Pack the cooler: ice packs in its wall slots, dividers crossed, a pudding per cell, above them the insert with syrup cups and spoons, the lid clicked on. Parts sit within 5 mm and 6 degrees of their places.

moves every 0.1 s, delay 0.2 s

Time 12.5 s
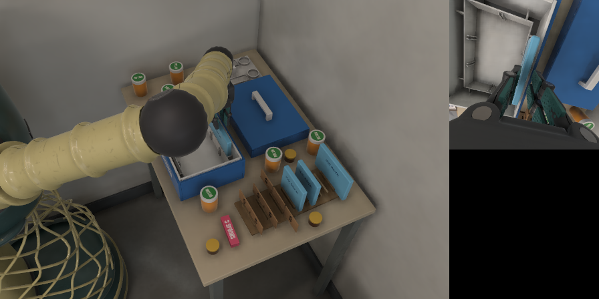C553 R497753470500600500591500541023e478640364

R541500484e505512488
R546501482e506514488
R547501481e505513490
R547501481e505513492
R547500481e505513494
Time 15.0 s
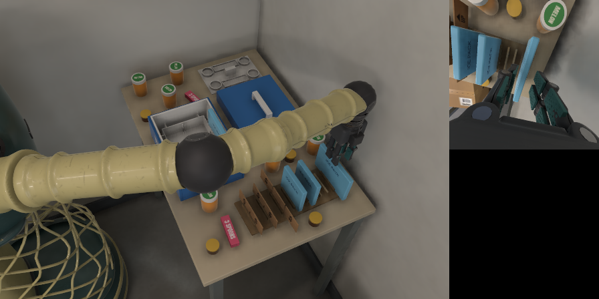C553 R585756435500600500590500543034e490669367

R499512500
hold
hold
R500499501501500500466
hold
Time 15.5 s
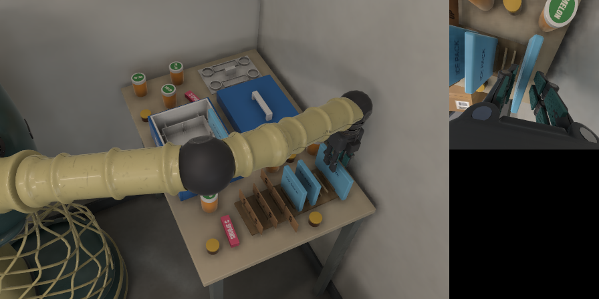C553 R584763435500600500590500543034e491672367

hold
R499499500
hold
hold
R499491500
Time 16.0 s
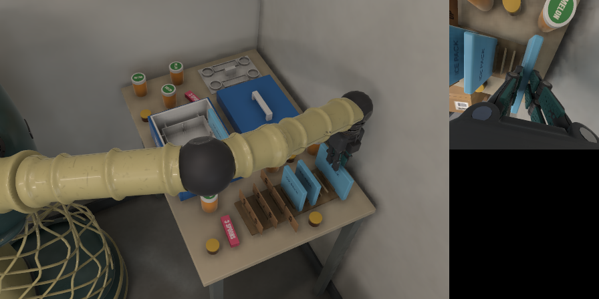C553 R585763435500600501590500543016e491672367

R499481500
R499469501
R498460501e496485497
R497454501e495482496
R494452501e493478495
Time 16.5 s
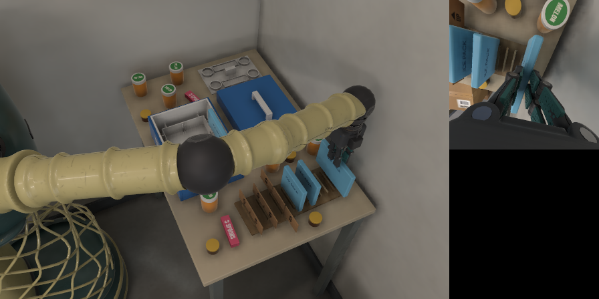C553 R584753435500600501590500543016e489666365

R481457503e490475486
R467466505
R457479505
R452489507
R450496507e489484475
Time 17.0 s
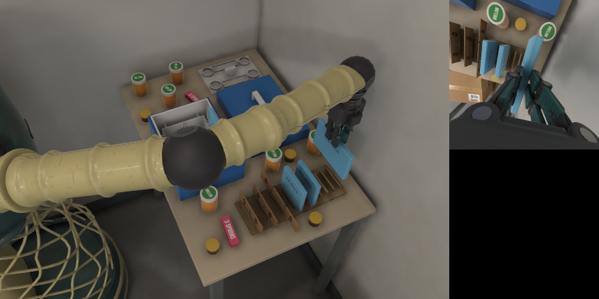C553 R574732436501600501590499543016e483653356

R448497508500501501500e489486477
R448496508e489487480
R448495508e489487482
R448496507e490488484
R448497507e490488487
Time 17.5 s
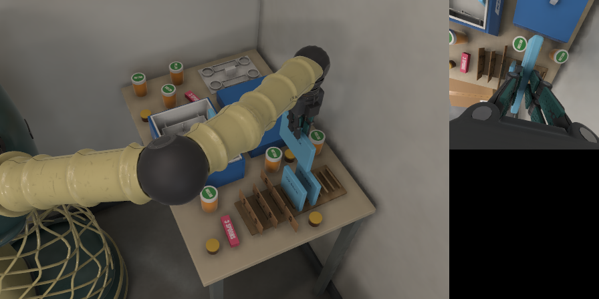C553 R546729441501600500591499542016e477644344

R448497508e491489489
R448496508e491489491
R448496508e491489492
R448497507e492490494
R449497507500501501500e492489496
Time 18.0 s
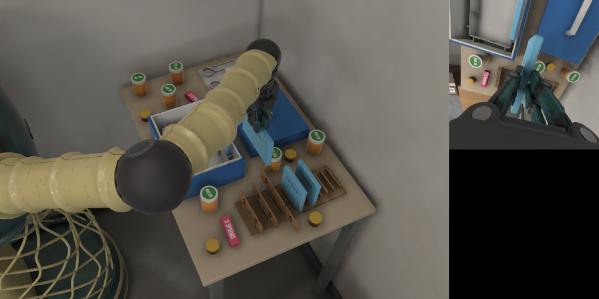C553 R518727445501600500591499542016e471637337

R449497508e492489499
R448496508e492488501
R448496508e492487502
R448496508e493487504
R448497508e493487506
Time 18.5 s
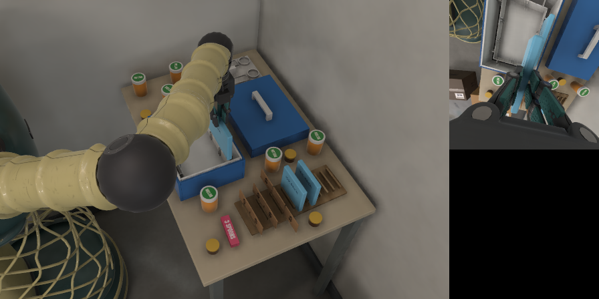C553 R487726449501600500591499541016e466630337

R450498508e493487509
R453502507e494488511
R461514506e499493514
R471527505e506500518
R485538503e511507518
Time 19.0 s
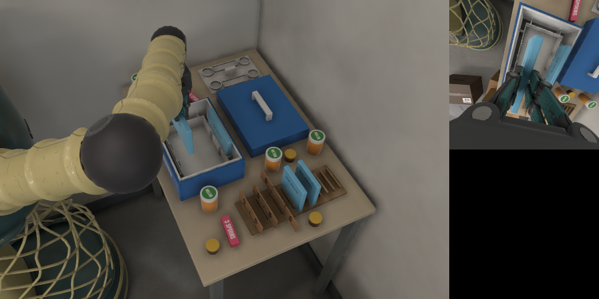C553 R463726453501600500591499541016e463623342

R495541501e513511517
R499533500e511511513
R499521500e507508509
R499510500
hold
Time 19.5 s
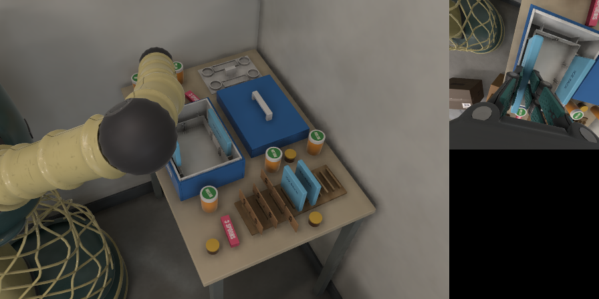C553 R458744454500600500591500541016e468628350

hold
hold
R497503500499501501500
R495507499
R497509500
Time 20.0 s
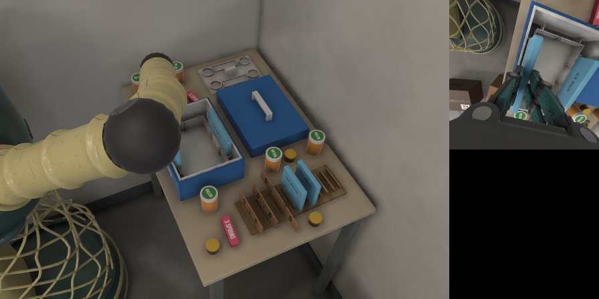C553 R457747453500600500591501541016e469628351

R499510500
R500514500
R500517500e506508508
R500518500e507509508
R500517500e506508508
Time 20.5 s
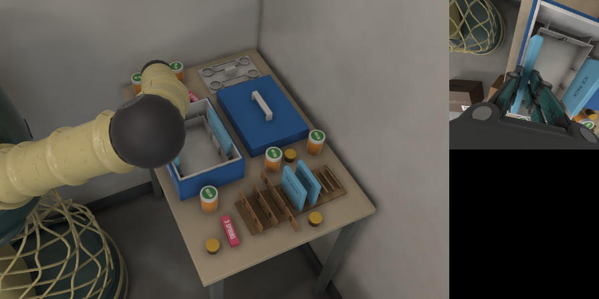C553 R456754453499600499591501540016e471631354

R499512500e504506507
R499508500
hold
hold
hold
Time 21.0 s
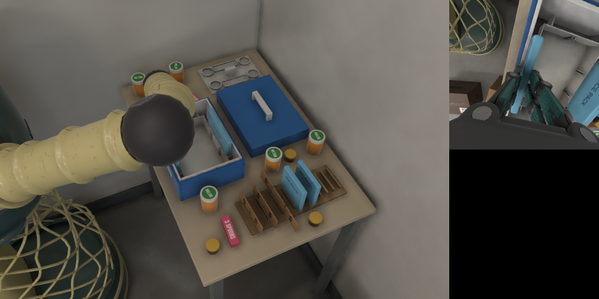C553 R456761453499600500591501540016e474633357

hold
R500500501499500500510
R500500501500500500507
R499500500500500500500
hold
R500495500
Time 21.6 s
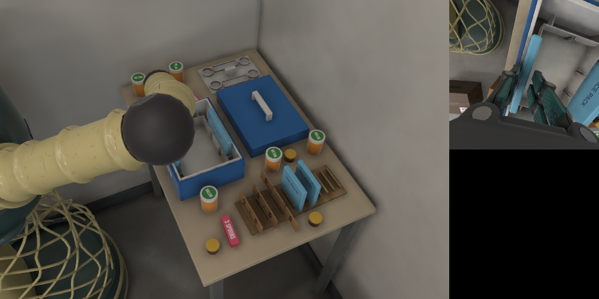C553 R456761453499600499591501540023e474633357

R500487501
R502479500
R505475498e493494484
R513480495500500500511e496500481
R524491492e499505481
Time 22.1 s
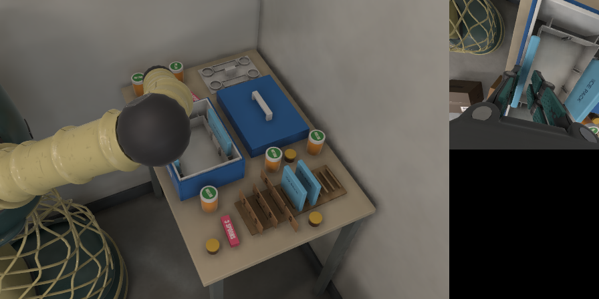C553 R457754453499600499591501541023e471630353

R534499488e501510480
R541501485e502513478
R545501484e502514478
R547501484e502514480
R547501484e502513482
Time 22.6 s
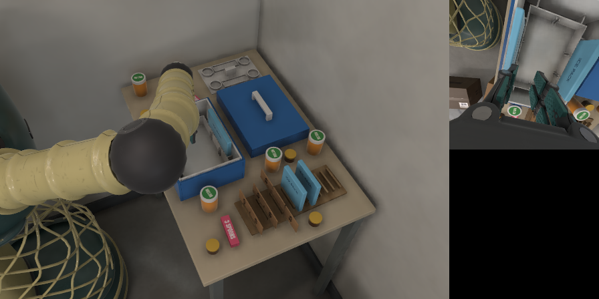C553 R477751446499600500591501541034e471636340

R547501484500499499500e502512485
R547501484e502512488
R547501484e502512490
R547501484e502511492
R547500484e503510494
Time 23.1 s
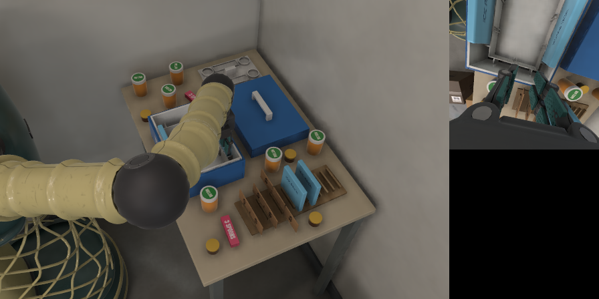C553 R500751438498600500591501541034e472644332

R546500484e504510496
R546500484e504510498
R546501484500499499500e505510500
R547500484e505509502
R546500485e506510504
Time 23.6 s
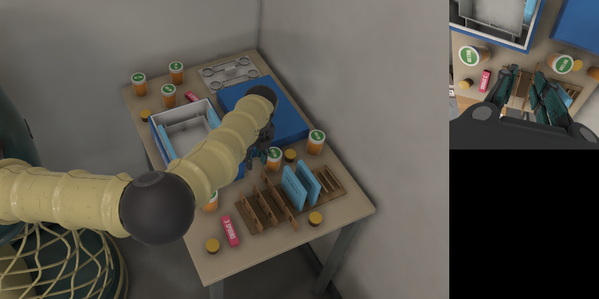C553 R527752428498600500591502541034e475650330

R543501486e506510506
R536501488e506508506
R525500492e504505504
R513499496e502502503
R504499499e500500501
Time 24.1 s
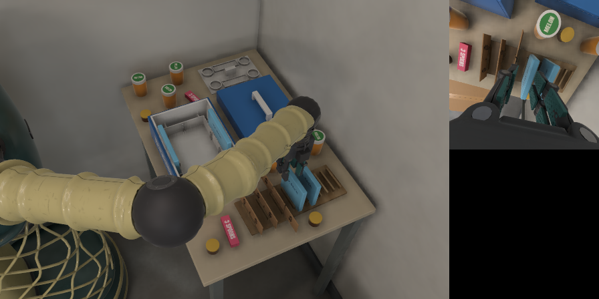C553 R551753419498600500591501542034e478655333

Re500499501
hold
R499499501500500499500
hold
hold
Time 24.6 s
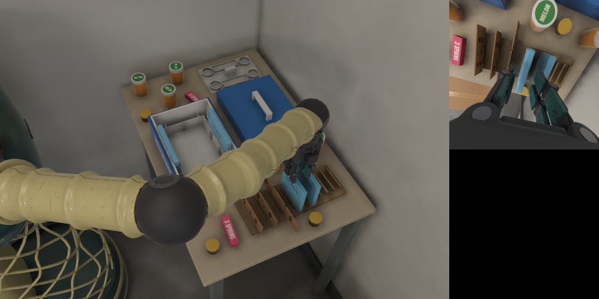C553 R552753419499600500591501542034e478655333

R500505501
R500512502499499500500
R499516502
R499517502
R499515501e503509500
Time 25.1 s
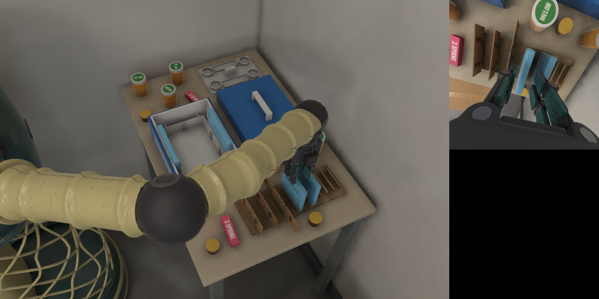C553 R552756420500600499590501543034e479656335

R500511501
R500506500
hold
hold
R499499500500500499466
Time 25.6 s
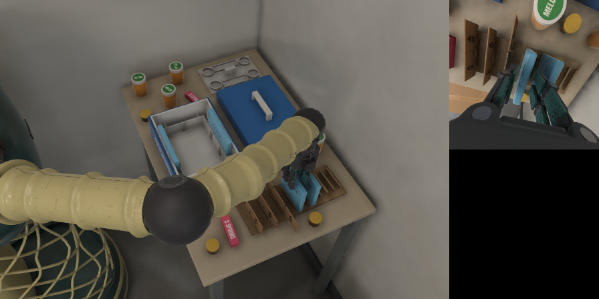C553 R552763420500600499590501543034e480659335

hold
hold
hold
hold
hold
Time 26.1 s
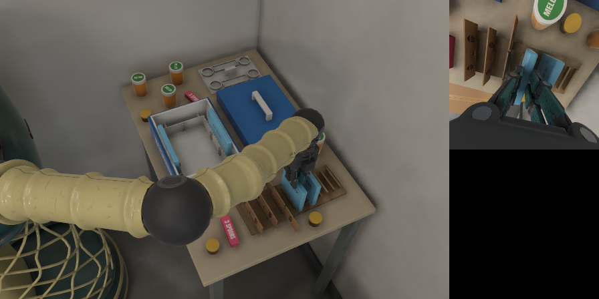C553 R552762420501600499590500543016e480658335

R499491501
R499482501
R497471501500501500500
R494463502500504500500
R483462505500512500500e490483492
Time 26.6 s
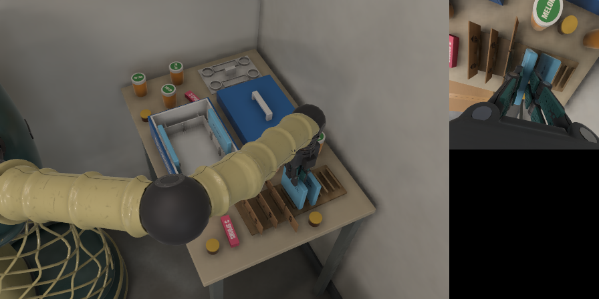C553 R551756420500600500591500542016e478655334

R471466508500520500500
R461473509500527500500
R455478511501531501500
R453480511500533501500e484476494
R453480511500534500500e484475496
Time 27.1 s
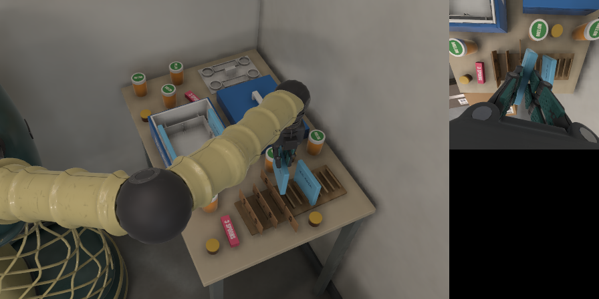C553 R535739424501600500600499503016e471643329

R453480511500534500500e483473498
R452479512500533501500
R452480512500533501500
R453481511501534501500e479471504
R454484511501533501500e480473505
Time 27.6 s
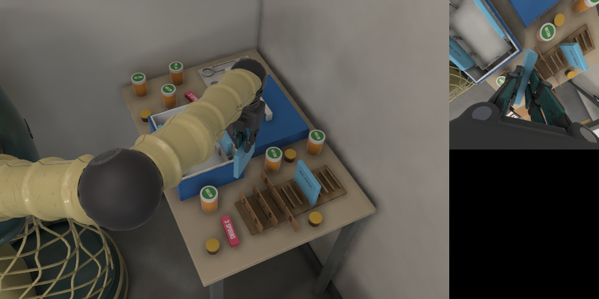C553 R509728430501600499582499442016e461627329

R456491510500531501500e482474509
R466510508500525500500e490482514
R477528506500517500500e500493516
R489540503500509501500e510503517
R497542501e515509515
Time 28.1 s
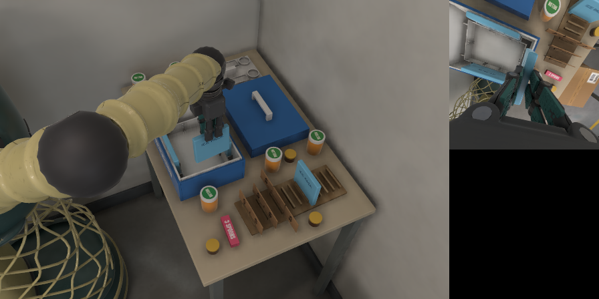C553 R489730435501600499543499410016e454616335

R500533500e513509511
R499521500e508506507
R499509500
hold
hold
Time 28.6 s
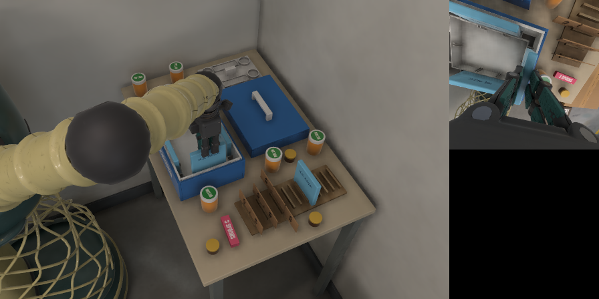C553 R488746435500600499540499409016e459620340

R501504497
R502508495
R502510497
R501511499
R500514501e506505506
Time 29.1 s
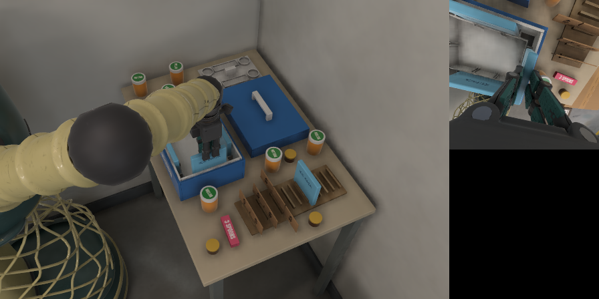C553 R489749433500600499541500409016e460621340

R499517501e508507507
R499518500e508507508
R500516500e506506507
R499512500e505505506
R499508500e503503505
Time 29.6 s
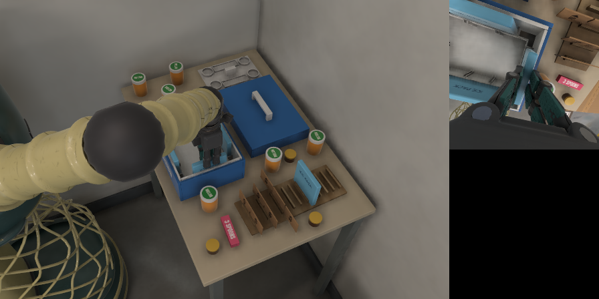C553 R489759433500600499540499409016e464624344

R500503500e501501503
Re500501501
hold
hold
R499500501500499500510
R499500501500499500507
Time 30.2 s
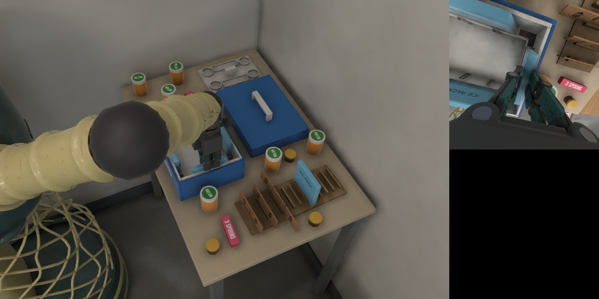C553 R489761433500600499541499409016e465625345

R500500500
hold
R500494500
R499485500
R502479500500498500500e493495489
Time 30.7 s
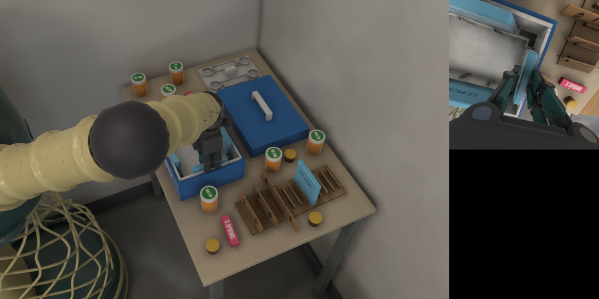C553 R489761433500600499541500409023e465624345

R509477500500495500500e496500486
R520483498499488500511e501507486
R531493496499480500500e508516488
R541500496500475500500e513523489
R549502496500471500500e515526491
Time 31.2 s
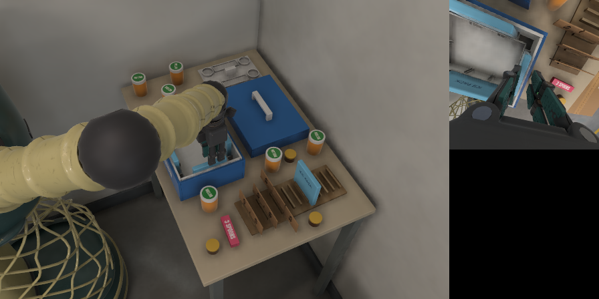C553 R495751433500600499554499416033e464627338

R552502495500468500500e515527494
R552501495500467500500e514526496
R551500495500468499500e514525499
R552500495500468499500e514523503
R552501494500467499500e514522506
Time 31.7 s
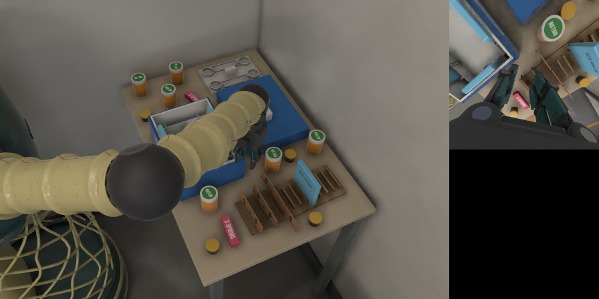C553 R525752429499600500594501465034e472642335

R552501495500467499500e513522508
R551501495500468499500e513522511
R549501496500470499500e513521513
R541500497500475499500e511517513
R528500498500482498500e508512510
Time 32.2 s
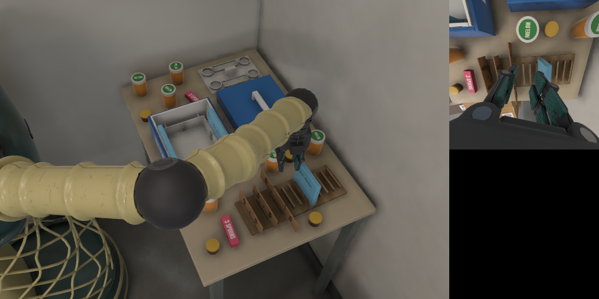C553 R552752426499600500598501520034e480654340

R515500499500489498500
R506498501
R501499501
hold
hold
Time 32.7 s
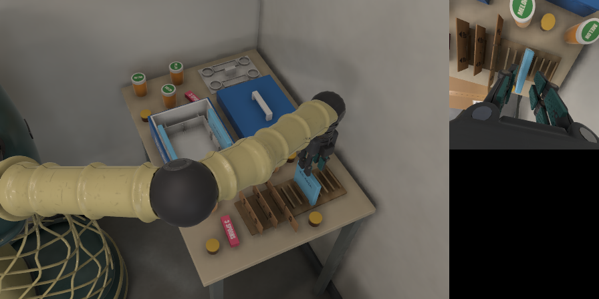C553 R563752425500600500590500543034e482658343

R499505500
R498511500
R498516500
R499518501
R500516501
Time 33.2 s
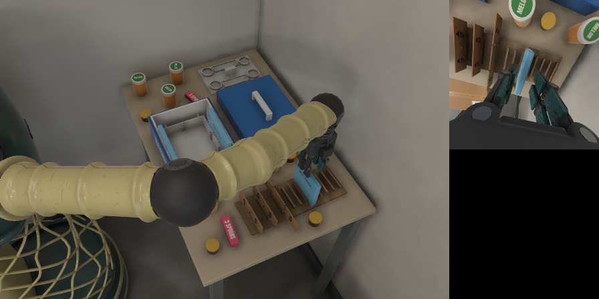C553 R562756425500600500590500543034e483659344

R499511500
R499505500
hold
hold
R499500500499500500466
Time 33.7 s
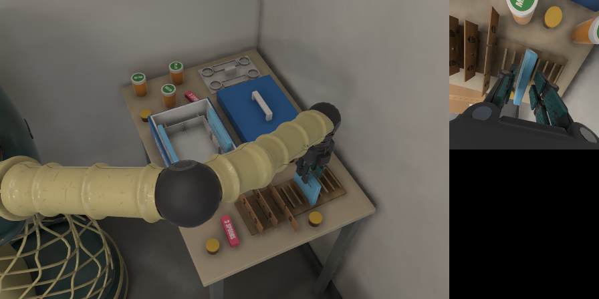C553 R562762425500600500590500543034e484661344

hold
hold
hold
R500499501
hold
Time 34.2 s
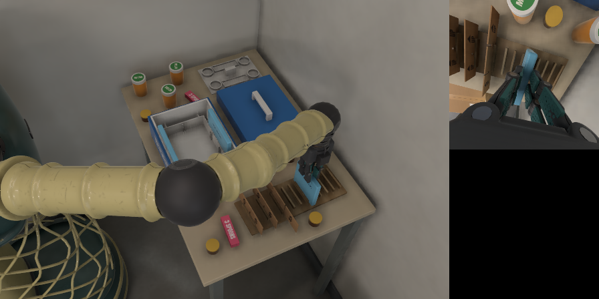C553 R562763425500600499590500543016e484661345

hold
hold
R499491500
R499481500e497495495
R498469501e495491494
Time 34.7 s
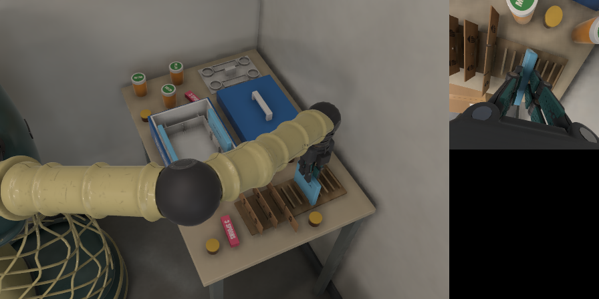C553 R563761425500600499590500543016e484660345

R495460503500502500500e493485495
R485457511500507500500
R473462518500511500500
R464473523500515500500
R459483526500519501500e491478504
